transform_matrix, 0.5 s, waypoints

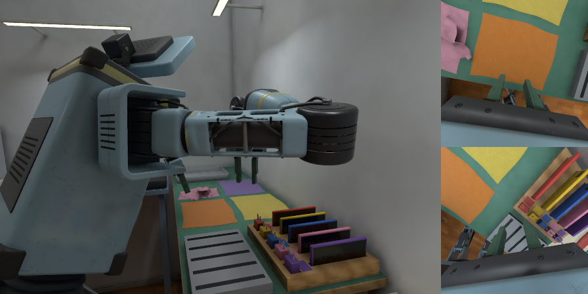R 348 -270 982, 0 0 -100, 36 -93 0, 37. L 332 5 905, 26 -18 -95, -55 -83 1, 39. Base. Camera -209 -712 1176, 71 69 -13, 70 -72 -3
right matrix: 0.934 0.356 0.002 0.348 0.356 -0.934 0.005 -0.270 0.004 -0.003 -1.000 0.982; gripper: 0.037
left matrix: 0.794 -0.552 0.255 0.332 -0.524 -0.834 -0.176 0.005 0.310 0.006 -0.951 0.905; gripper: 0.039
base: 0.000 0.000 0.000

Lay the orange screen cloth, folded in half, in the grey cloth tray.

right matrix: 0.978 -0.210 0.000 0.412 -0.210 -0.978 0.006 -0.155 -0.001 -0.006 -1.000 0.926; gripper: 0.041
left matrix: 0.794 -0.552 0.255 0.337 -0.523 -0.834 -0.176 0.008 0.310 0.006 -0.951 0.889
